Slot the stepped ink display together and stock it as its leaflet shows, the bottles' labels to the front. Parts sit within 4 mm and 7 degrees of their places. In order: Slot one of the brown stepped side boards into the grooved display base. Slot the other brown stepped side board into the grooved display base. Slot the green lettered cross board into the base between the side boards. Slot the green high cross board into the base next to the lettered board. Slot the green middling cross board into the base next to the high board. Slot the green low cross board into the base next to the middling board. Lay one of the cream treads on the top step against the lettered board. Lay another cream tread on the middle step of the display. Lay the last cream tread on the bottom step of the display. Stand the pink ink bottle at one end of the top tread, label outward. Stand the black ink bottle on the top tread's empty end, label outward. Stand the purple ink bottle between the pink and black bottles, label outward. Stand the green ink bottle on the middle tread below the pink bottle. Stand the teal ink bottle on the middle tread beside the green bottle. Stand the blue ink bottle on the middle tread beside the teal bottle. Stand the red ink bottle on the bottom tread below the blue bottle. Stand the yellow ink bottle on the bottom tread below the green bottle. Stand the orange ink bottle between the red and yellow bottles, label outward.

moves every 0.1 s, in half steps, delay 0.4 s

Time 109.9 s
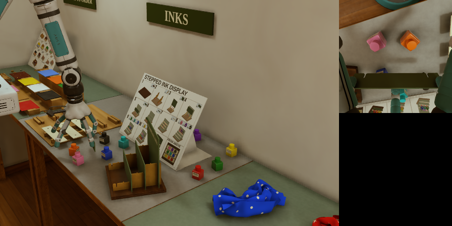C523 R414664579504600502553496585153t500381627i610464630m554573646r474535648l414474647e378505571

R551496417499508498500
R544498428497508500500
R538498436497506500500
R536500442499504498500
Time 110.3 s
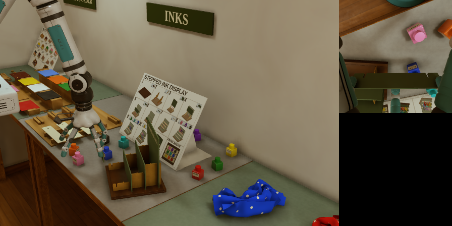C523 R427663558504600502558496582153t500381627i610464630m554573646r474536648l414474647e382507559

R534504447499504498500
R529512450500504500500
R521518462500504500500
R512520477
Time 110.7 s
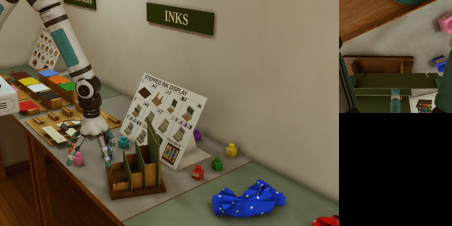C523 R437663543504600501562497579153t500381627i610464630m554573646r474536648l414474647e386510551

R504512492
R499502498499500498500
hold
hold
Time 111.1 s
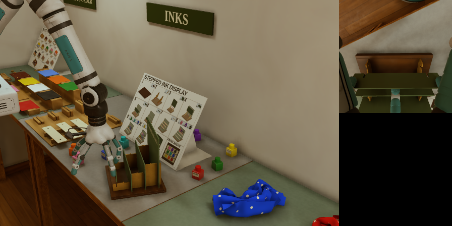C523 R443666534504600501564497577153t500381627i610464630m554573646r474536648l414474647e390514545

hold
hold
R498500501
R497500503
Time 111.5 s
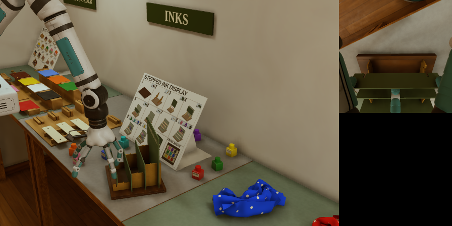C523 R443667533504600501564497577153t500381627i610464630m554573646r474536648l414474647e392516544

R497498503
hold
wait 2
R497508500
R496518498502500499500
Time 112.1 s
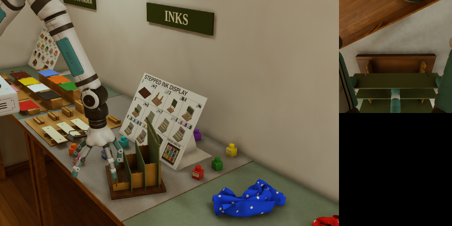C523 R443667533504600501564497577153t500381627i610464630m554573646r474536648l414474647e392516545

R497522500
R497518500
R497516500
R497516500
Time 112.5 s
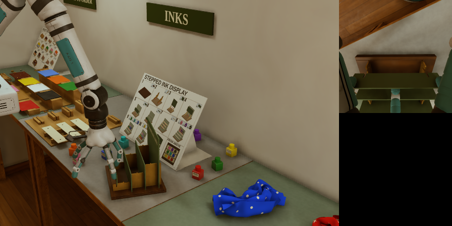C523 R443668533504600501564497577153t500381627i610464630m554573646r474536648l414474647e392516545

R497514500
R498514501
R498514501
R499514498
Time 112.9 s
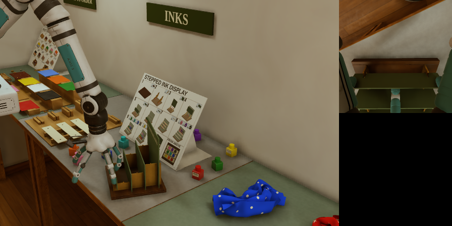C523 R443673533505600501564496577153t500381627i610464630m554573646r474536649l414474647e395519544

R499508498
hold
hold
Rm497498503r494508500l501497500
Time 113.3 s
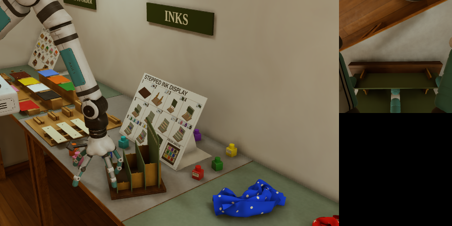C523 R443676533505600501564496577153t500381627i610464630m554573646r474536649l414474647e397522543

Rm495497503r494509500l502496500
Rm495497503r494509500l503495500
Rm499499501r497504500l501499500
Rm502501499r501499500l499502500
Rr502497500
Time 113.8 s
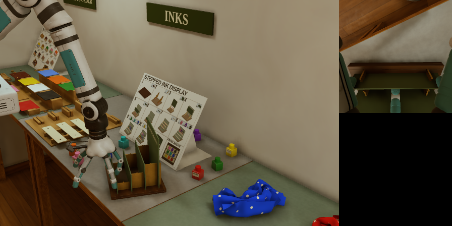C523 R443677533505600501564496577154t500381627i610464630m554574646r473537649l414474647e398522543

Rr502497500
Rm501501499r501498499
hold
Rr500500499
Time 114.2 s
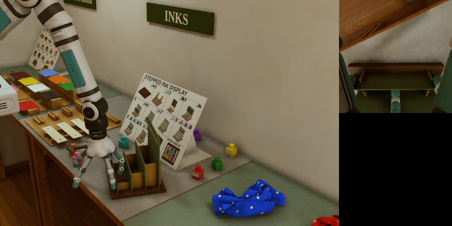C523 R443677533505600501564496577158t500381627i610464630m551571648r468544649l416471647e398522543

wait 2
R496484501
R494466499
R494444499r500500499
R494430499
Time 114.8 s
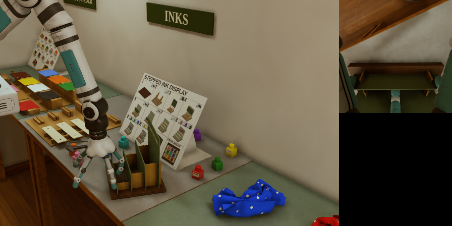C523 R443677533505600501564496577157t500381627i610464630m552573647r470541647l415472647e398522543

R497436500
R497454500
R497476500500500500500
hold
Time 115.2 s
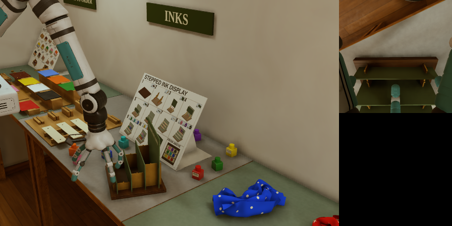C523 R442671533505600501564496577157t500381627i610464630m553573647r470541647l415472647e393518544

hold
hold
hold
Rr493510500
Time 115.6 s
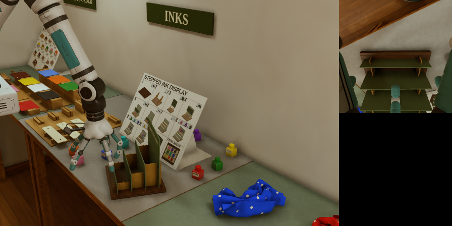C523 R442660533505600501564496577157t500381627i610464630m553573647r470541647l415472647e386511545

Rr491511500
Rr491512500
Rr493509500
Rr495507500
Rr496506500
Rr497505500
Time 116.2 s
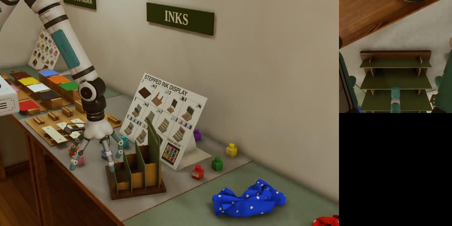C523 R442660533505600501564496577158t500381627i610464630m553573647r467546647l415472647e386511545

Rr497504500
Rr497504500
Rr497504500
Rr497504500
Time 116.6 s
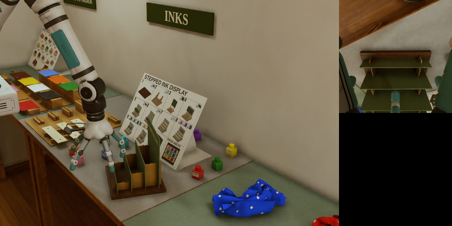C523 R442660533505600501564496577158t500382627i610464630m553573647r458558647l415472647e387511545

Rr497504500
R498496501r497504500
R495488507500506500500r497504500
R489480514500512500500r497504499
R478482531500522500500r497504499
R469490544501534502500r497504499
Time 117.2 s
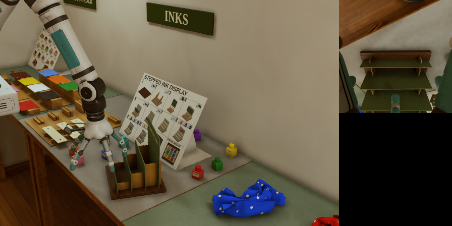C523 R442660533505600501564496577158t500381627i610464630m553573647r452566647l415472647e387511545

R464498550501540502500r497504499
R463502553501540502500r497504499
R460506556503542503500
R457508561503548503500
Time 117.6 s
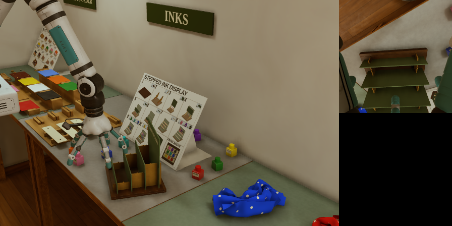C523 R440657537505600501571496570158t500381627i610464630m553573647r449571646l415472647e383509548

R450510572500558503500
R443512582500566503500
R442514587500568503500
R443514585501568502500
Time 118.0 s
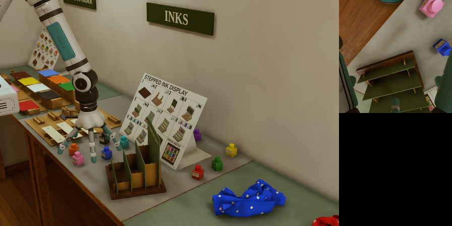C523 R432658548504600500589497545158t500381627i610464630m553573647r445576645l415472647e381506554

R447514584501566502500
R453512585501566502500
R458512588500566503500
R465514593500568503500
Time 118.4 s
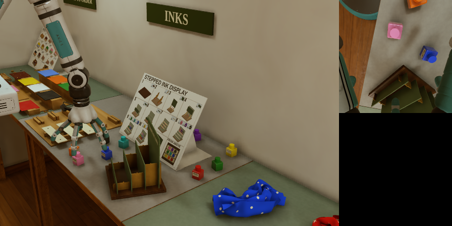C523 R420661565502600498600498500158t500381627i610465630m553573647r444576645l415472647e379505563

R472514598498570501500
R476514600498570501500
R478514603498570501500
R482514605498572501500
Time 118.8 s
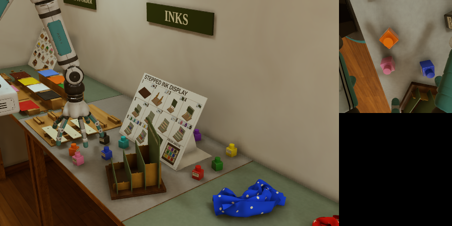C523 R410664584499600497588499452158t500381627i610465630m553573647r444576645l415472647e377506574

R482514605498572501500
R484514604497572500500
R483514599497568500500
R484512591497564500500
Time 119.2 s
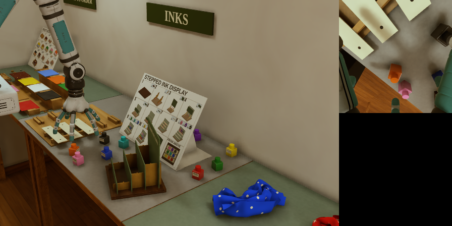C523 R404667606497600496552498415158t500381627i610465630m553573647r444576645l415472647e376509589

R487510573497552500500
R492506550500534500500
R495502525500518500500
hold
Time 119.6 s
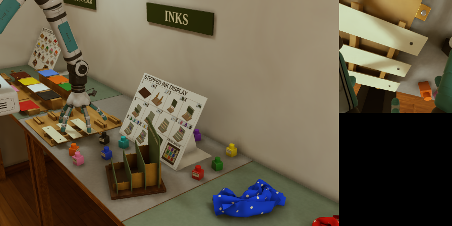C523 R400671629495600495502495400158t500382627i610465630m553573647r444576645l415472647e374515602

R500498497
R500498497
hold
hold
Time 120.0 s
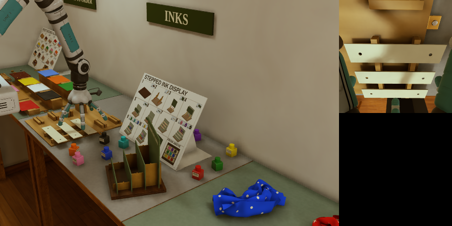C523 R398673641493600494474493404158t500382627i610465630m553573647r444576645l415472647e373519609

R500498497
R501498494
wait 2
R500500497
R500508497
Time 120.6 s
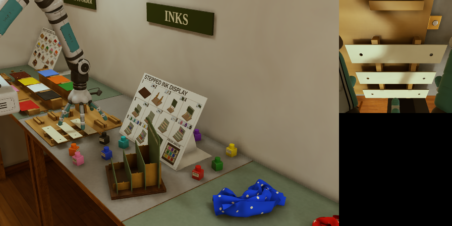C523 R398673641493600494474493404158t500382627i610465630m553573647r444576645l415472647e373519609

R499520498
R499534498
R499540498
R499534498
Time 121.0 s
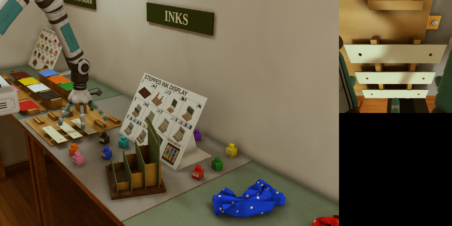C523 R398673641493600494474493404158t500382627i610465630m553573647r444576645l415472647e373519609

R499524498
hold
R500502497
hold
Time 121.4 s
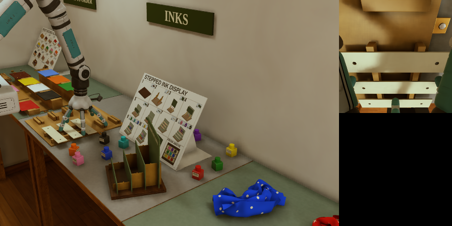C523 R398680641493600494474493404158t500381627i610465630m553573647r444576645l415472647e376524612

hold
Rr502498501
Rr501499500
Rr501499500
Rr501498500
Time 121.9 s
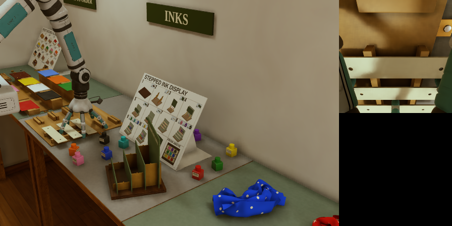C523 R398683641493600494474493404158t500382627i610465630m553573647r445576645l415472647e377527614

Rr502498500
Rr502497501
Rr502497501
Rr502496501
Rr502497500
Rr502497500
Rr502497500
Rr503496501
R499496498r504495501
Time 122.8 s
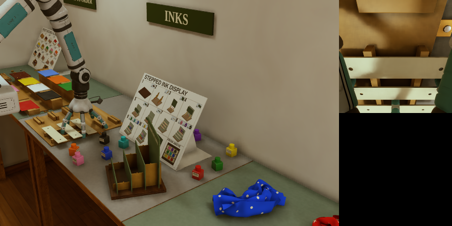C523 R398683641493600494474493404158t500381627i610465630m553573647r449571646l415472647e377527614

R499486498m500501500r505494501l499502500
R500476497500502500500m500502500
R499470496l497503500
R499470496m498503500
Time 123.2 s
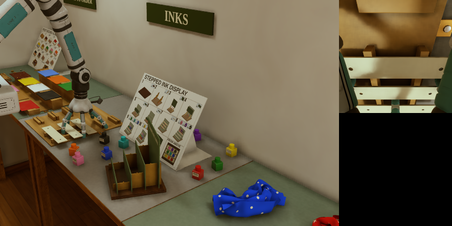C523 R398683641493600494474493404158t500382627i610465630m553572647r450568646l415472647e377527614

R500482497m497504499l496504499
Rl496503498
R499498498
hold
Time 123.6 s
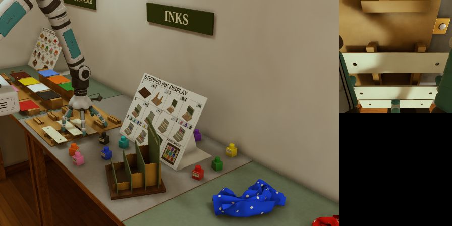C523 R398679641493600494473493404158t500382627i610465630m554572647r452567646l415472647e376524612

hold
hold
R504486492501496502500
R507476484501490502500
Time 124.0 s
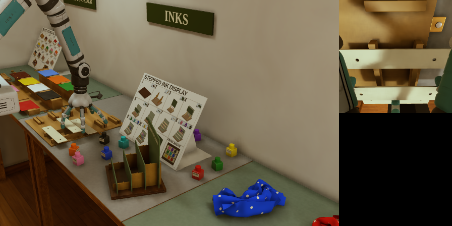C523 R398677641493600494473493404158t500382627i610465630m552573647r451568645l413473646e375522611

R512470467503478500500
R519470454504466499500
R524472444504460499500
R526478440503456500500
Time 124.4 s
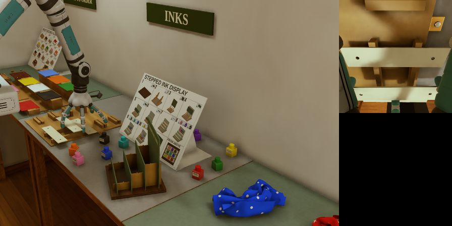C523 R398675641493600495475493403158t500382627i610465630m552573647r451568645l413473646e375521610

R528480436503452500500
R532480432503448500500
R537480418504442499500
R542478409504434499500
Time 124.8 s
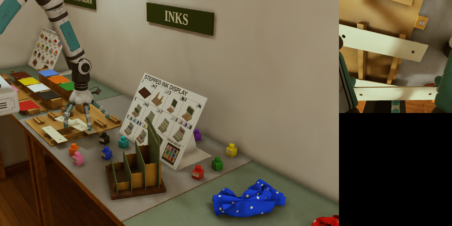C523 R403669631494600496501496400158t500382627i610465630m552573647r451568645l413473646e375516602

R542476403504428499500
R542474403503428497500
R544474405503428497500
R542476406502428499500
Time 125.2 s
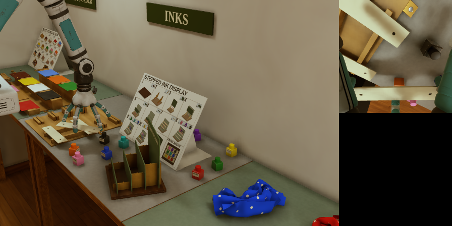C523 R411665615496600497541499409158t500382627i610465630m552573647r451568645l413473646e377511592

R542478406500428497500
R542476409500430497500
R540476410500432497500
R540476410500432497500
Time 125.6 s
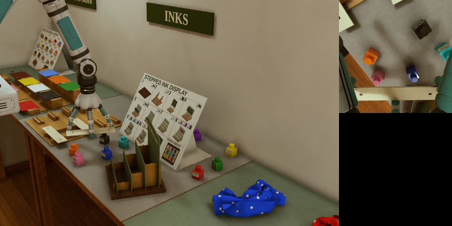C523 R419660597498600499578501438158t500382627i610465630m552573647r451568645l413473646e378507579

R542476409499430496500
R542476406499428496500
R545476406499428496500
R546480408499430496500
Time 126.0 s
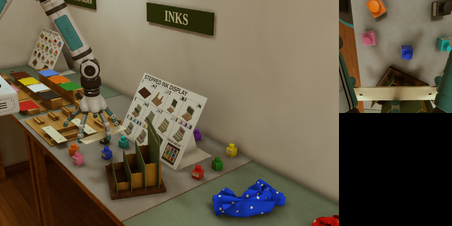C523 R430655575501600500600499492158t500382627i610465630m552573647r451568645l413473646e378505568

R556490413498434494500
R565502421496442495500
R571516442497458497500
R572528462499474498500
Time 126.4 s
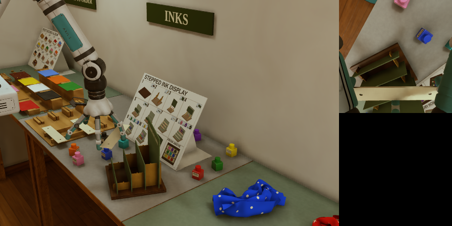C523 R438651557503600501592497538158t500382627i610465630m552573647r451568645l413473646e378505558

R558530479499486498500
R538522490
R517510496
R503502500
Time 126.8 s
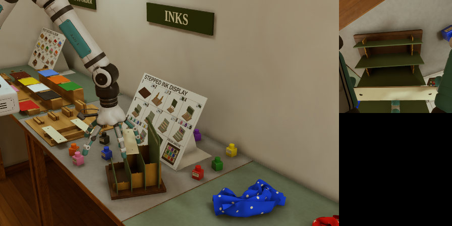C523 R452651541505600502568495573158t500382627i610465630m552573647r451568645l413473646e385510550

hold
hold
hold
hold
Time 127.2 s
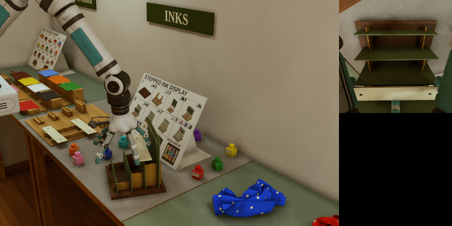C523 R462656538505600502564495577158t500382627i610465630m552573647r451568645l413473646e393517548

hold
R497496503
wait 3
R498510501
R498520504498500501500
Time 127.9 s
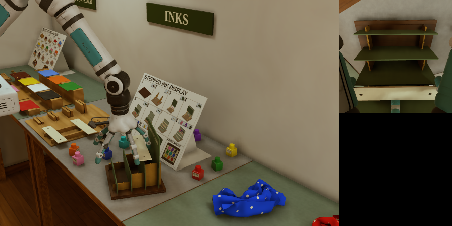C523 R462656538505600502564495577158t500382627i610465630m552573647r451568645l413473646e393517548

R501522504
R503518503
R500510500
R499502498500500500500
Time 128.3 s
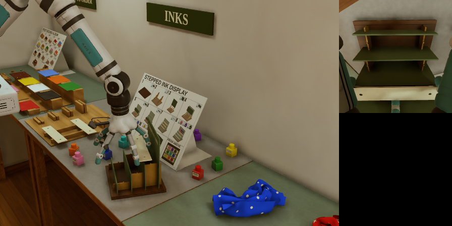C523 R462658538505600502564495577158t500382627i610465630m552573647r451568645l413473646e394517548

R497500500
hold
Rt500518514i481506514m500499500r496505502l502499501
Rt500528519i476508516l503499501
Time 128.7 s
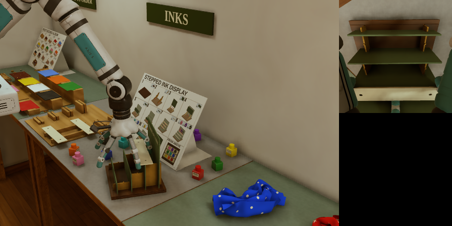C523 R463661539505600502564496577158t500382627i610465630m552573647r451568645l413473646e396520549

Rm501499500r496505501
Rt500513507m501500500r499500500l501499500
hold
Rr500500499
hold
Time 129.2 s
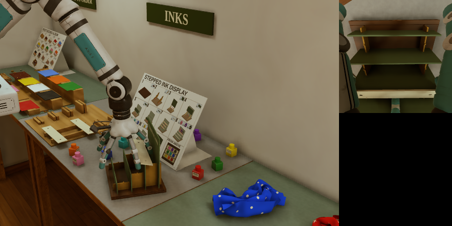C523 R463661539504600502564496577158t500397640i597469640m552573647r447573647l414473646e396520548

Rt500483490i508497496
Rt500480488i512496493
Rt500480486i513495492
Rt500485488i512496492
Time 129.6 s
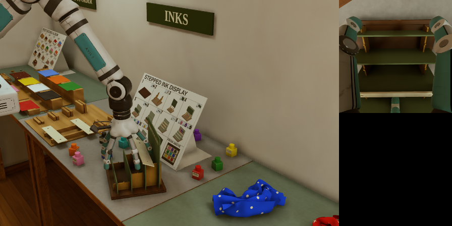C523 R463661539504600501564496577158t500410647i586472646m553573646r447573647l415472647e396520549

Ri512496492
Ri511496491
Ri508497493
hold
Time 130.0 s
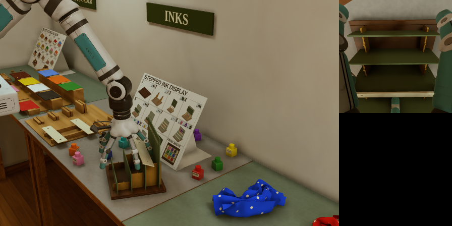C523 R463661539504600501564496577158t500391635i597469641m553573646r447573646l415472646e396520549

hold
Ri501500499
hold
hold
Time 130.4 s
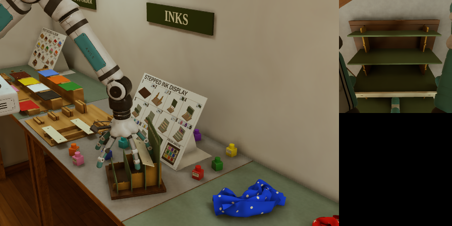C523 R463661539504600501564496577158t500382627i609464631m553573646r447573646l415472646e396520549

R497482500500500503500
R496468498499500506500
R486462496497500505500
R474462493498500504500
R454470488
R438482484
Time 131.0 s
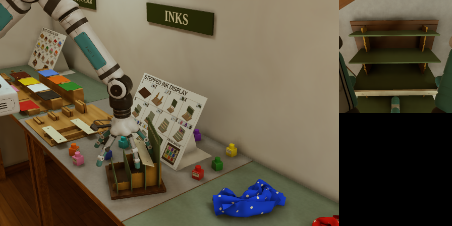C523 R463659539503600501564497577158t500381627i611464630m553573646r447573646l415472646e396519549

R438494484r501499500
R449504488
R471516493
R493524498
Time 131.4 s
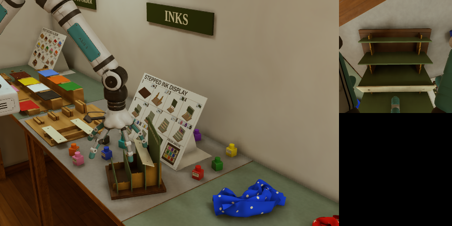C523 R456653537501600500564499577158t500381627i611464630m553573646r447573646l415472646e390514549

R513518503
R522506505
R519498505
R514498504
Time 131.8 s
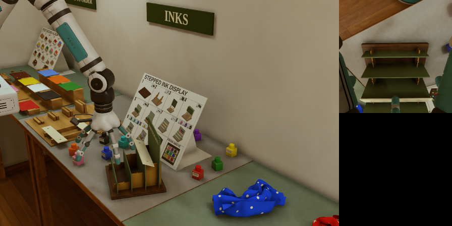C523 R447655535501600500564499577158t500381627i611464630m553573646r448572646l415472646e386511547

R511498504
R508496504
R504490502
R500484500
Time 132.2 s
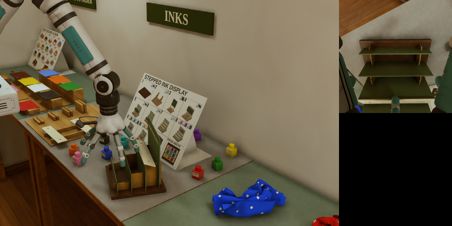C523 R451656536500600500564500577158t500381627i611464630m553573646r448572646l415472646e389513548

R500480500
R501480502
hold
R499496498
